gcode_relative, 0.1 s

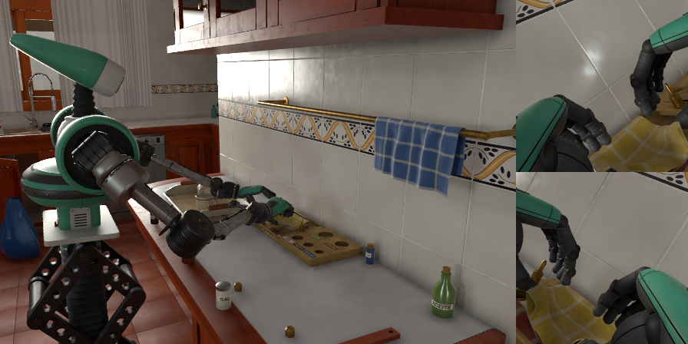R 637 -26 65, 51 40 -76, 71 30 64, 26, tips 15 26 124, 21 68 125, 4 67 125, -12 68 122, -28 69 109. L 648 66 68, 53 -39 -76, -68 35 -65, 26, tips 15 -26 124, 21 -67 126, 4 -68 125, -13 -68 122, -28 -70 109. Base. Camera -90 -1316 591, 43 87 -23, 89 -45 -1

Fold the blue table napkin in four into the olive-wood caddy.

T1 G91 G1 X-6.8 Y0.9 Z6.9 A0.0 B0.0 C0.0 S26.1
T1 M100 (middle) 0.0 1.1 0.0
T1 M100 (ring) 0.5 1.1 0.5
T2 G91 G1 X-7.1 Y-0.1 Z6.0 A0.0 B0.0 C0.0 S27.1
T2 M100 (thumb) 0.0 1.1 0.0
T2 M100 (index) 0.0 -1.1 -1.0
T2 M100 (little) -0.1 -1.6 0.1
